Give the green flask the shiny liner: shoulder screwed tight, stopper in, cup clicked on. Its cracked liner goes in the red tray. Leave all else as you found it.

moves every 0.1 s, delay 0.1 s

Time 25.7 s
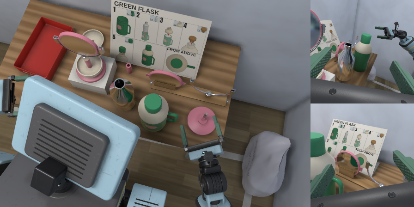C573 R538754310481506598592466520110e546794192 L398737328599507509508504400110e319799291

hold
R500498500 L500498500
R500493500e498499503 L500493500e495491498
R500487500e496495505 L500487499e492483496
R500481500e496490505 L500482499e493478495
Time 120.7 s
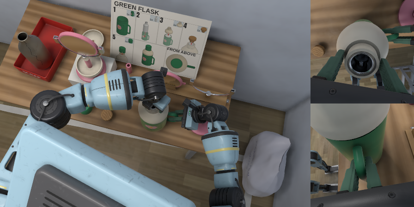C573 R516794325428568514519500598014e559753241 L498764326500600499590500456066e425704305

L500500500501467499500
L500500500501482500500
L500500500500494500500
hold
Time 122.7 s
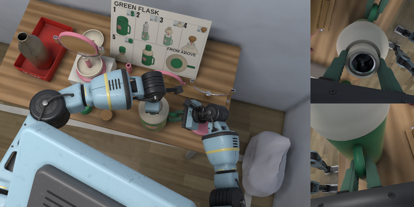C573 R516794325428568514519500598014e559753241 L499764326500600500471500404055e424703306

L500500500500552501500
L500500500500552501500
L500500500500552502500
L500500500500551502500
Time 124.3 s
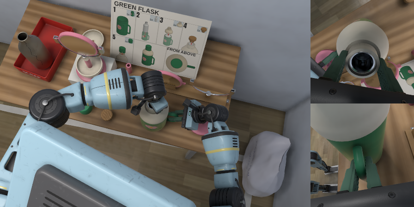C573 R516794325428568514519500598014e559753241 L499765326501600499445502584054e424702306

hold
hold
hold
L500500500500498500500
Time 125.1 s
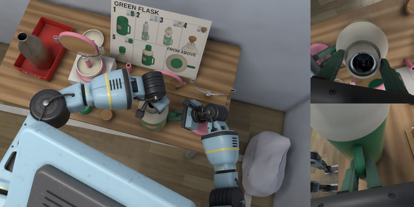C573 R516794325428568514519500598014e559753241 L498765326499600500419500559066e425702305

L500500500500449499500
L500500500500449499500
L501500500501449499500
L501500500501448499500
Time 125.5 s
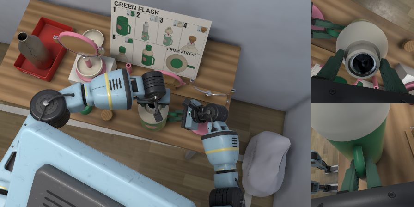C573 R516794325428568514519500598014e559753241 L498765326500600500400500496066e425702305

L500500500501448499500
L500500500500448499500
L500500500500448499500
L500500500501448500500
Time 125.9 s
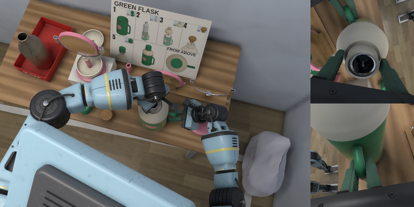C573 R516794325428568514519500598014e559753241 L499765326500600499433500426066e424703305

L500500500501449500500
L500500500501448499500
L500500500501448499500
L500500499500448499500
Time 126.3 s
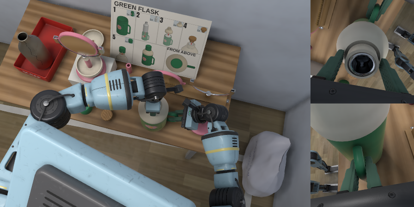C573 R516794325428568514519500598014e559753241 L498765326500600500505500400066e425703305

L500500499500449499500
L500500500501449500500
L500500500501449500500
L501500500501449499500
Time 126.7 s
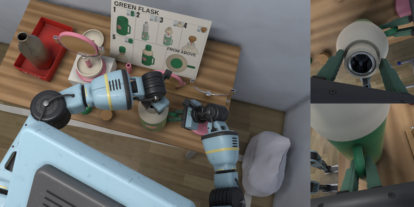C573 R516794325428568514519500598014e559753241 L498765326499600500574500432066e424704305

L500500500501457499500
L500499500500467499500
L500500500500482500500
L500500500500493500500
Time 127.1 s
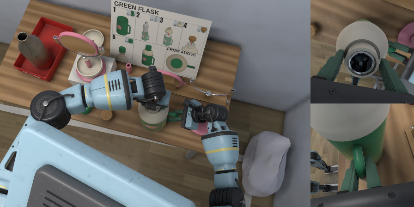C573 R516794325428568514519500598014e559753241 L498764326500600500599500485066e424705305

L500500500500499500500
L500500500500500500460
L500500500500501500460
L500500500500501500460
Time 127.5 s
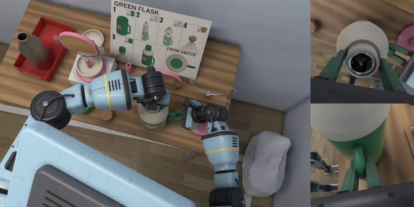C573 R516794325428568514519500598014e559753241 L498764326500600500599500486056e424705305

L501500500500500500490
L501500500500502500490
L501500500500512500490
L500500500500525500500
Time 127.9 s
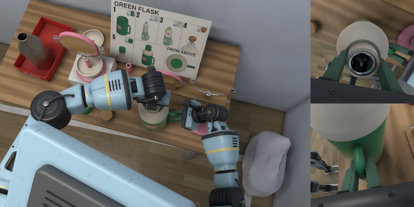C573 R516794325428568514519500598014e559753241 L498764326500600500598500479055e424705305

L500500500500537500500
L500500500499545501500
L501500500499549501500
L500500500499549501500
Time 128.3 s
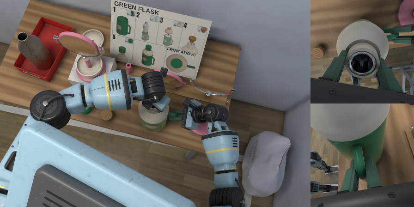C573 R516794325428568514519500598014e559753241 L498765326500600500573500431055e424704305

L500500500500549501500
L500500500500549501500
L500500500500550502500
L500500500500549502500
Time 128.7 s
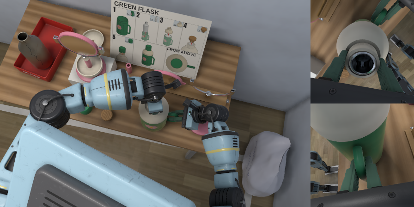C573 R516794325428568514519500598014e559753241 L499765326501600500507500400055e424704306

L500500499500549501500
L500500499500549501500
L500500500499549501500
L501500500499548501500
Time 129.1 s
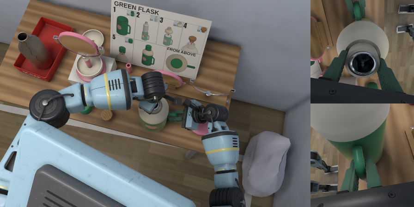C573 R516794325428568514519500598014e559753241 L498765326501600500431500428055e424703306

L500500499500541501500
L500500499500533501500
L500500499500526502500
L500500500500522502500
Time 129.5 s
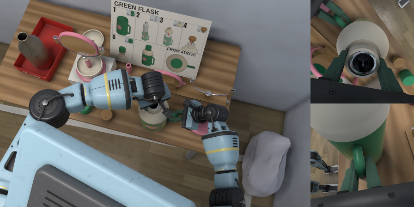C573 R516794325428568514518500598014e559753241 L499765326501600500404501473055e424702306

L500500499500518501500
L499500499500516501500
L500500499500513501500
L500500499500511501500
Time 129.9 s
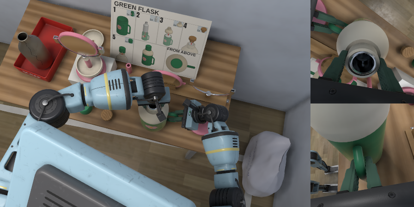C573 R516794325428568514519500598014e559753241 L499765326501600500400501494055e424702306

L500500499500510502500
L500500499500509502500
L499500499500507501500
L499500499500505501500
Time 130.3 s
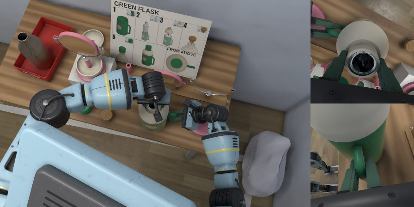C573 R516794325428568514519500598014e559753241 L499765326501600500400501507055e424702306

L500500499500504501500
L500500499500504501500
L500500499500505501500
L500500499500504501500
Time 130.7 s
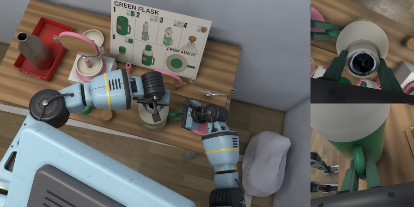C573 R516794325428568514519500598014e559753241 L499765326501600500401501513055e424702306

L500500499500504501500
L500500499500504501500
L499500499500504501500
L499500499500504501500
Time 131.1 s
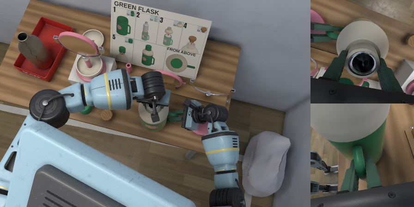C573 R516794325428568514519500598014e559753241 L499765326501600500401501517055e424702306

L500500499500504501500
L500500499500505502500
L500500499500507502500
L499500499500509501500
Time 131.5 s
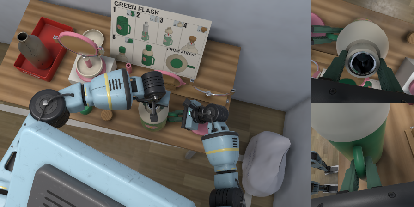C573 R516794325428568514520500598014e559753241 L499765326501600500403501523055e424702306

L499499499499510501500
L500499499499510501500
L500499499500511501500
L500499499500511501500
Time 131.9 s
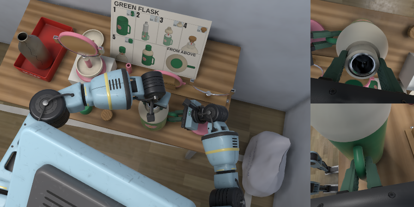C573 R516794325428568514520500598014e559753240 L499765327501600501406500535055e424702306

R500500500500500500500 L500500499499497500500
L500501499499494500500
hold
L500500501
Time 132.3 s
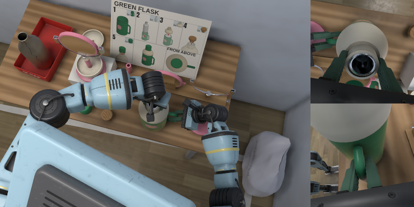C573 R516794325428568514520500598014e559753241 L499765326501600499406501534054e424702306

hold
L500500501501499500516
hold
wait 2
L500496500
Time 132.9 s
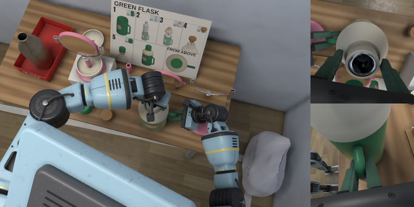C573 R516794325428568514520500598014e559753241 L499765327501600500406501533070e424702306

L500487500
L499478500500498500500
L496475500501494499500
L489475500502489498500
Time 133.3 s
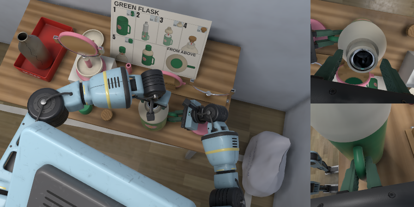C573 R516794325428568514520500598014e559753241 L498758326501600500405501531070e422698306

L478479499502481496500
L467485498503473494500
L459495498503465492500
L456505498503459490500
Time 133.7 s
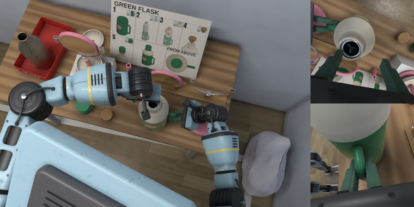C573 R516794325428568514520500598014e559753241 L487750326507600506400507498070e404695310

L458515498502456488500
L462522499501454486500
L467527499500453485500
L471530499498455484500
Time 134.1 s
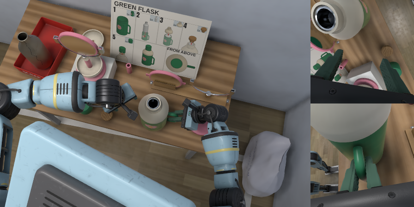C573 R516794325428568514520500598014e559753241 L469758326517597517426524437070e381702308

L473532499497456483500
L473533499496455482500
L475534499495456480500
L475536499494458479500
